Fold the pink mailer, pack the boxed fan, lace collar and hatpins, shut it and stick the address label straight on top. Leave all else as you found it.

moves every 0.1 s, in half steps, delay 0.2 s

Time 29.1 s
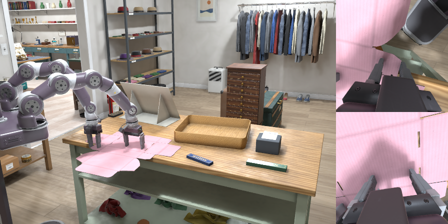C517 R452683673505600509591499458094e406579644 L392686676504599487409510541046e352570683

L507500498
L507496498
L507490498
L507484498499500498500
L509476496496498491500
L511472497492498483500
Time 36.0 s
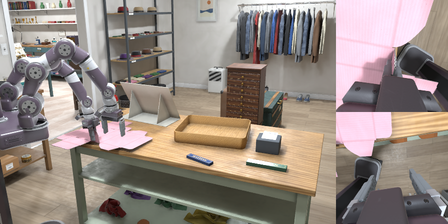C517 R431647631504599510591500458094e385537616 L389680690511599493449499414006e345563689

L549502540500456500500
L551506543502456501500
L547510542502458501500
L530508527500474500500
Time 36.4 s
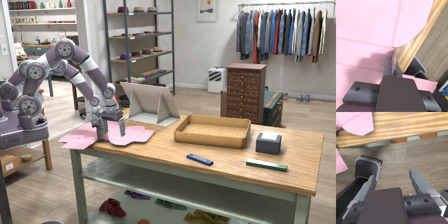C517 R431647631504599510591500458094e385537616 L400680698512599497480499402006e349568692

L510502511501490498500
hold
hold
hold
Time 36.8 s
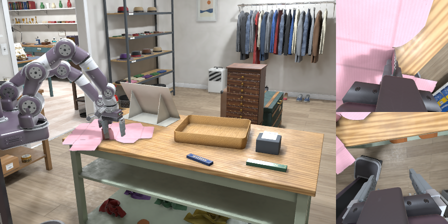C517 R431647631504599510591500458094e385537616 L406682702512599500496500400006e352573694

hold
hold
R496496501 L498500501
hold
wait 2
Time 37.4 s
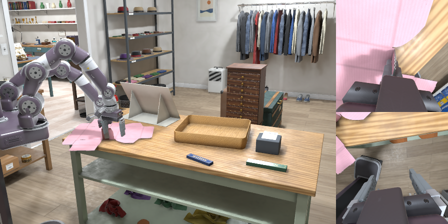C517 R431647631504599510591500458094e385537616 L405682702512599500496500400006e352573694

L498498499500498500538
hold
hold
hold
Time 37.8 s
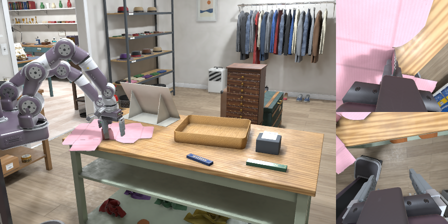C517 R431647631504599510591500458094e385537616 L405682702511599500497500400021e352573694

hold
L498498501
L498492501
L494466500
L490438499
L487422501
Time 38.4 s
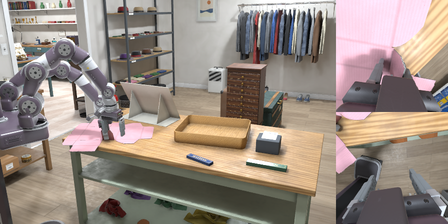C517 R431647631504599510591500458094e385537616 L405682702511599500497500400044e352573694

L489420501
L500420500
L508426500
L508452500
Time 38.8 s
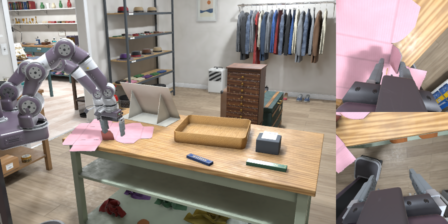C517 R431647631504599510591500458094e385537616 L404670702512599500497500400044e348562694

hold
hold
hold
hold
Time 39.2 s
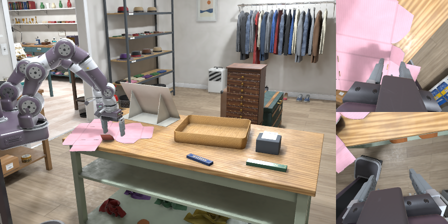C517 R431647631504599510591500458094e385537616 L406658702512599500497500400044e345557693

B500504496
B499512489
B499522481
B499532474
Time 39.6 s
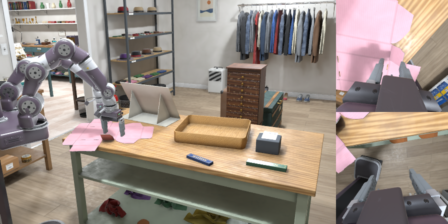C517 R430647631504599510590501457094e384537616 L406658702511599500496500400044e345557693

B499540466
B498548459
B499555453
R498498499 B499561447
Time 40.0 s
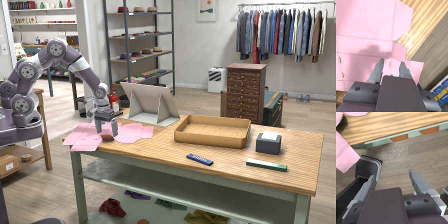C517 R420647631505599509586500450094e375537620 L402658704511599499488500401044e341557699

B499565443
B499569440
B499571438
B500573437
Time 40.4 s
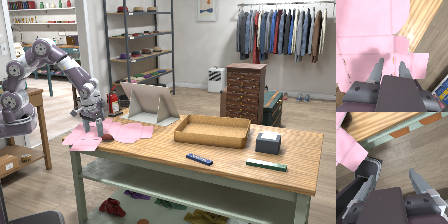C517 R403647633506599508578501437094e357537628 L395658708511599497473500404044e336557712

B500573437
B499572438
B499570440
B499565444
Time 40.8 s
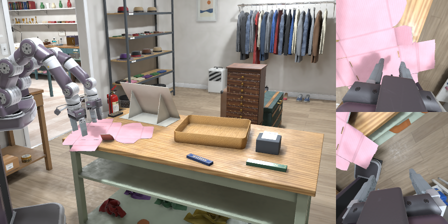C517 R383647638508599507565500424094e337537642 L389658713510599495456500410044e331557728

B499559448
B499555452
B499548458
B499541465
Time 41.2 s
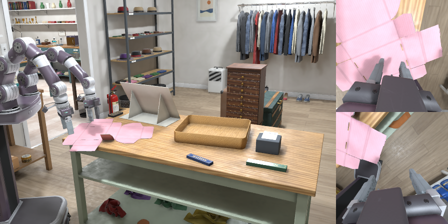C517 R368647645509599506553500415094e321537657 L385658719509599494443500418044e329557743

B499531473
B499522481
B499513489
hold
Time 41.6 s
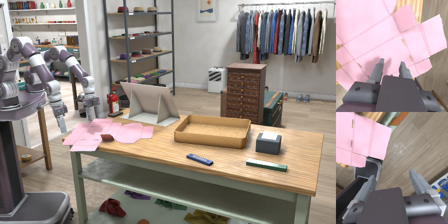C517 R357646653509599505543500410094e312537669 L382658724509599492435500424044e330557753

hold
hold
hold
hold
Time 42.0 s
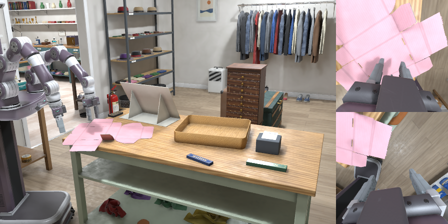C517 R356647653509599505542500409094e311537671 L382658723509599493434500425044e330557755

R514510539500506500500 L473508538491488502460
R530524574500514500500 L447518573484476506460
R537532595498516499500 L436524592479468507468
R537532595498516499500 L436524592479468507500
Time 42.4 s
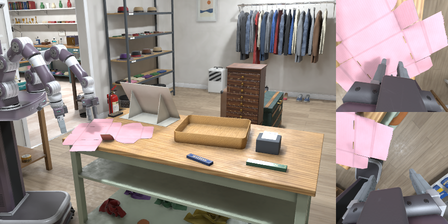C517 R358649657509599505540501408094e312538672 L379659728508599489438497422017e329556757

R537532593501516498500 L434524590479470507500
R538530591501518498500 L434524590481470507500
R538530591501518498500 L436524591481470507500
R539532593502516499500 L436524591481468507500
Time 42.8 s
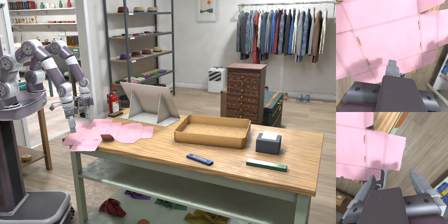C517 R366656676509600502528500404094e320542681 L366665747507597476457481412000e325550770

R539532593502516499500 L436524591479468507500
R537532593501516498500 L436524584480472505500
R536532590501516498500 L435530555481476501500
R538532591501516498500 L437538520483482495500
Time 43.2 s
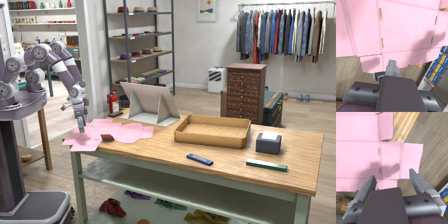C517 R374662693510600501518500402094e328548692 L354669763509593466477468408000e318552785

R540532591502518499500e520528534 L441544480487490488500e460546504
R536532588502516499500e517524529 L450544447490498483500e470544481
R532538579501514498500e515524529 L453544429491502481500e491544471
R528544566500512500500 L456540432493504481500e515540469
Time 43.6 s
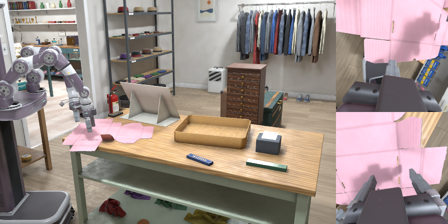C517 R383669714510599500504500400094e334557704 L340678767519587455487456411000e309560792

R518550542500508500500 L472524459495502486500e521526477
R507548519e510532511 L490508485e510510492
R501534504
R498522499
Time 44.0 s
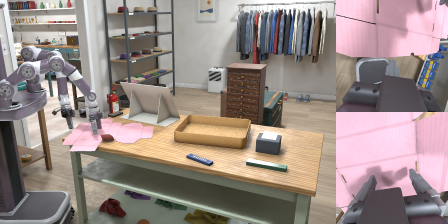C517 R388679725510600499497499400094e339568713 L334685757527583451482454413000e310568786

R499516498
R499514498
R498510499
hold
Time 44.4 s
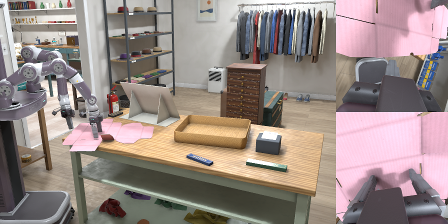C517 R388683725510599500497500400094e341572713 L333685757527583450481454413000e310568786

hold
L500498500
L500502500
R498512499e504508501 L504528499e523526500
R498514499e506508502 L513556499e546554500
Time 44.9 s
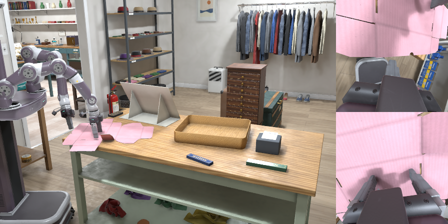C517 R388683726510599500497500400094e341572713 L333685757527582450481454413000e310568786

R498516499e508508502 L525570500e558568501
Re508510502 L533562501e556560501
Re503510503 L525518500e535518499
Re501512502 L510470501e508470500
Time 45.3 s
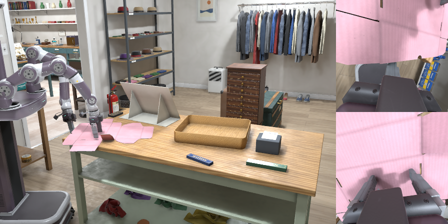C517 R388683726510599500497500400094e342572713 L336694756527582450481454413000e318578786

L502444501
L504442499
L515444500
L525442499
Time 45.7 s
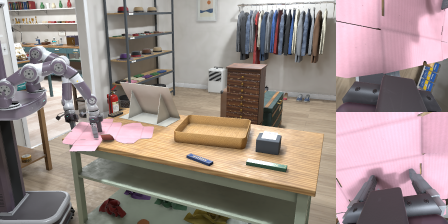C517 R388683726510599500497500400094e342572713 L339692757527583450481454413000e322575786

L534444497499500502500
L543446495
L553454496498500506500
L561460496499500510500
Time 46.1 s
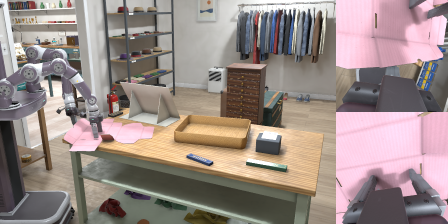C517 R388683726511599500497500400094e342572714 L342681757527583451482454413000e319564786

L565472497499500510500
L567484497500500508500
L569498498500500508500
L563510498500500508500
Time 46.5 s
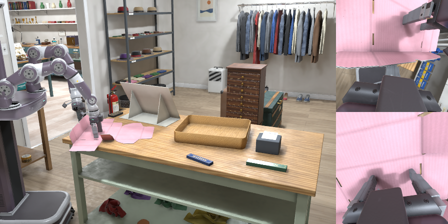C517 R388683726511599500497500400094e342572714 L353673756522584451485453413000e324557786

L551518497500500506500
L540520498501500504500
L523514498
L506500500
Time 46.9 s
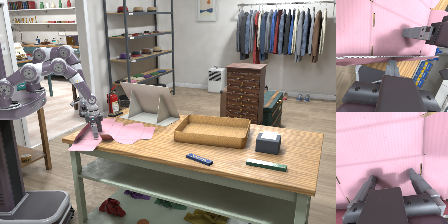C517 R388683726511599500497500400094e342572714 L365675756516585451487452413000e333560786

L474480505503498497500
Re492518498 L445460510505498495500e477478500
L435452520511496497500
L447450527515496500540
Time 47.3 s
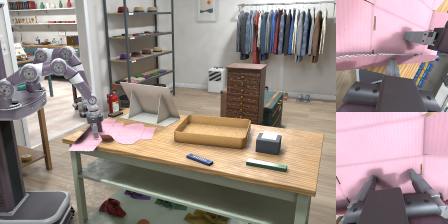C517 R388683726511599500497500400094e342572714 L365675756515586451488453413000e333560785

L489448532518496503540e462444502
L536456537517498505540
L576476535517498505520
L592500529517496505500
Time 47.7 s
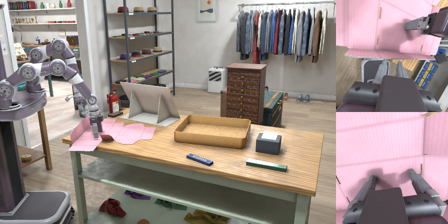C517 R388683726511599500497500400094e341573713 L356665761518590459490461409040e324547786

L599510525516496502500
L598512527516498500486
L595522532515498500500
L591534537515496498500
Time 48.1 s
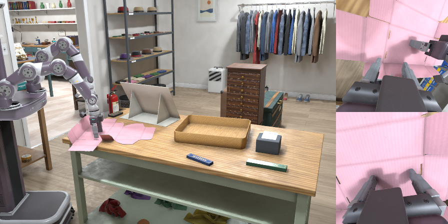C517 R388683726511599500497500400094e341573713 L374663768515594471492471404060e332547786

L590540541513496497500
L590542543513498497500
L587544540513498497500
L579546536513496497500
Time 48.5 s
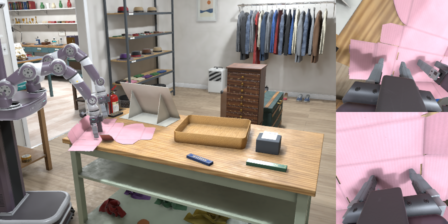C517 R388683726511599500497500400094e341573713 L394670775516597480494481402046e342558787

L552550522
L521550506
L504542499
L501530498
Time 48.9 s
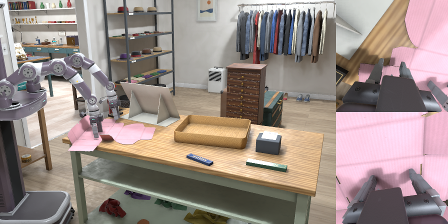C517 R388683726511599500497500400094e341573713 L409680782516598488495489401046e350575788

L499516498
L499512498
hold
hold
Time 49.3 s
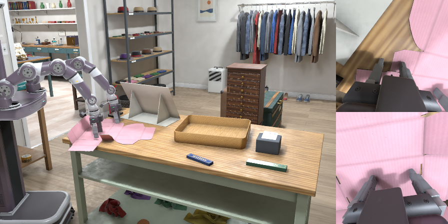C517 R388683726511599500497500400094e341573713 L410685782517598489496489401046e351579788

L513506483498508499500
L525502467498514499500
L525502461498512499500
L513502466
